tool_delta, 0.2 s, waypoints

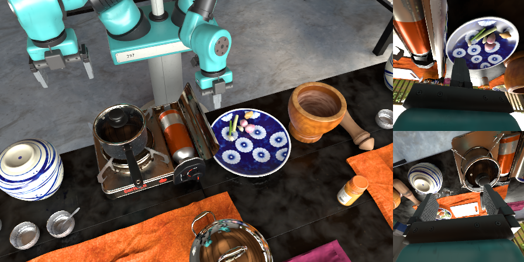R -308 500 533, 0 100 0, 96 0 28, 94. L 52 687 610, 8 97 -24, 94 0 34, 0. Camera 851, 0 81 59, 100 1 0

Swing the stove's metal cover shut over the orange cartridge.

R500500500 L509497533500494501501
